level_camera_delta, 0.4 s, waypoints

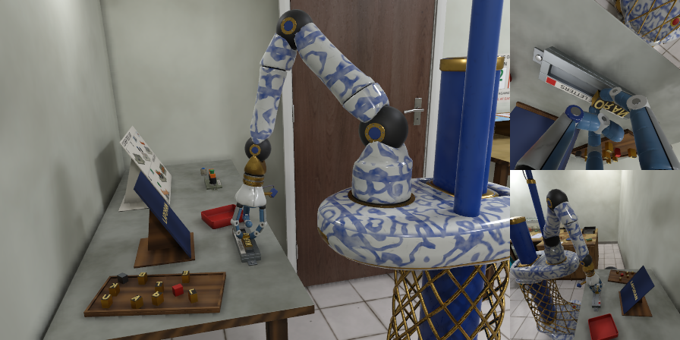R -52 480 1040, -19 98 -6, 21 -2 -98, 27, tips 0 28 103, 16 8 147, -16 8 147. Base. Camera 523, -1 27 96, 100 5 0

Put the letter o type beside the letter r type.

R501502499502500490485t500500499i489499496m511499496
